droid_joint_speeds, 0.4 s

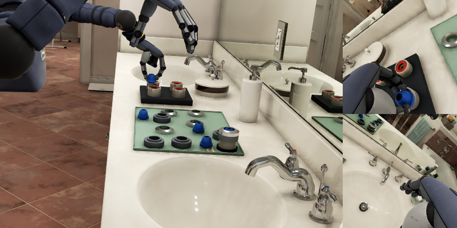R joints 87 88 -42 119 -92 102 -141, 391 -419 335, 0 0 -100, 98 -20 0, 96, tips 15 -12 123, 21 106 124, 4 106 125, -13 107 122, -28 104 102. L joints 79 73 -82 125 53 -73 66, 496 300 101, 0 0 -100, -99 -15 0, 23, tips 15 -27 124, 24 -64 125, 6 -67 126, -10 -42 57, -22 -41 51. Torso joints 711. Base. Camera 202 -1426 497, 21 93 -29, 98 -19 8

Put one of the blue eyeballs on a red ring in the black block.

[-0.01, 0.01, 0.00, 0.01, 0.00, -0.02, 0.00, 0.00, 0.000, 0.000, 0.000, 0.000, 0.000, 0.000, 0.000, 0.000, 0.000, 0.000, 0.000, 0.000, 0.000, 0.000, 0.000, 0.04, 0.26, -0.07, -0.40, 0.12, 0.26, -0.28, 0.92, 0.000, -0.003, 0.000, 0.000, 0.000, 0.000, 0.000, 0.003, -0.001, 0.000, 0.000, 0.000, 0.000, 0.000, 0.000, 0.003, 0.000, 0.000, 0.000]
